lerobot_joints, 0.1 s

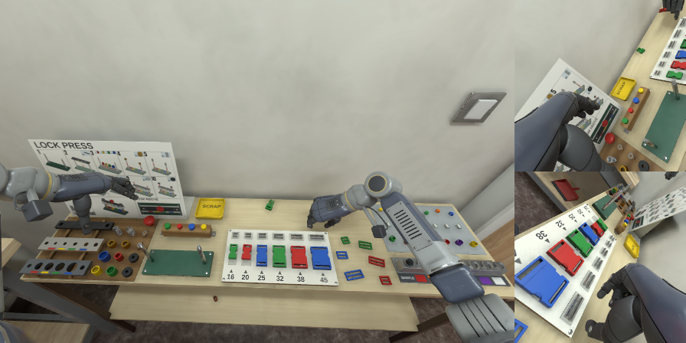R joints 48 48 -68 75 79 -79 -84, 507 -175 865, 17 2 -99, -8 100 1, 22, tips 15 21 125, 15 72 126, 6 44 74, -10 40 66, -22 39 59. L joints 79 50 -45 107 71 -102 -25, 408 366 1044, 0 0 -100, -87 50 0, 96, tips 15 12 123, 21 -106 124, 4 -106 125, -13 -107 122, -28 -104 102. Torso joints 616. Base. Camera 115 4 1481, 71 3 -70, 5 -100 0
{"right_j1.pos": 48.5, "right_j2.pos": 47.9, "right_j3.pos": -68.3, "right_j4.pos": 74.7, "right_j5.pos": 79.3, "right_j6.pos": -79.3, "right_j7.pos": -83.8, "right_grip.pos": 23, "right_thumb_x.pos": 15.0, "right_thumb_y.pos": 21.2, "right_thumb_z.pos": 124.5, "right_index_x.pos": 15.1, "right_index_y.pos": 72.3, "right_index_z.pos": 125.8, "right_middle_x.pos": 6.1, "right_middle_y.pos": 43.7, "right_middle_z.pos": 74.1, "right_ring_x.pos": -10.0, "right_ring_y.pos": 40.2, "right_ring_z.pos": 66.0, "right_little_x.pos": -21.7, "right_little_y.pos": 39.1, "right_little_z.pos": 59.4, "left_j1.pos": 78.6, "left_j2.pos": 49.8, "left_j3.pos": -45.1, "left_j4.pos": 106.7, "left_j5.pos": 71.0, "left_j6.pos": -102.2, "left_j7.pos": -25.4, "left_grip.pos": 100, "left_thumb_x.pos": 15.1, "left_thumb_y.pos": 12.0, "left_thumb_z.pos": 123.1, "left_index_x.pos": 21.1, "left_index_y.pos": -105.7, "left_index_z.pos": 124.2, "left_middle_x.pos": 4.0, "left_middle_y.pos": -106.2, "left_middle_z.pos": 125.3, "left_ring_x.pos": -12.5, "left_ring_y.pos": -106.9, "left_ring_z.pos": 121.5, "left_little_x.pos": -28.1, "left_little_y.pos": -104.4, "left_little_z.pos": 102.2, "t1.pos": 616.3, "forward.pos": 0.0, "left.pos": 0.0, "turn_left.pos": 0.0}

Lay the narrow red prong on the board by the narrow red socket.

{"right_j1.pos": 47.0, "right_j2.pos": 52.4, "right_j3.pos": -65.8, "right_j4.pos": 64.6, "right_j5.pos": 83.4, "right_j6.pos": -79.6, "right_j7.pos": -93.9, "right_grip.pos": 23, "right_thumb_x.pos": 15.1, "right_thumb_y.pos": 21.2, "right_thumb_z.pos": 124.5, "right_index_x.pos": 14.9, "right_index_y.pos": 72.6, "right_index_z.pos": 125.8, "right_middle_x.pos": 5.8, "right_middle_y.pos": 43.9, "right_middle_z.pos": 73.8, "right_ring_x.pos": -10.1, "right_ring_y.pos": 40.3, "right_ring_z.pos": 65.2, "right_little_x.pos": -21.5, "right_little_y.pos": 39.1, "right_little_z.pos": 59.5, "left_j1.pos": 78.7, "left_j2.pos": 49.8, "left_j3.pos": -45.2, "left_j4.pos": 106.7, "left_j5.pos": 70.9, "left_j6.pos": -102.2, "left_j7.pos": -25.5, "left_grip.pos": 100, "left_thumb_x.pos": 15.1, "left_thumb_y.pos": 12.0, "left_thumb_z.pos": 123.1, "left_index_x.pos": 21.1, "left_index_y.pos": -105.7, "left_index_z.pos": 124.2, "left_middle_x.pos": 4.0, "left_middle_y.pos": -106.2, "left_middle_z.pos": 125.3, "left_ring_x.pos": -12.5, "left_ring_y.pos": -106.9, "left_ring_z.pos": 121.5, "left_little_x.pos": -28.1, "left_little_y.pos": -104.4, "left_little_z.pos": 102.2, "t1.pos": 616.7, "forward.pos": 0.3, "left.pos": 0.0, "turn_left.pos": 0.0}
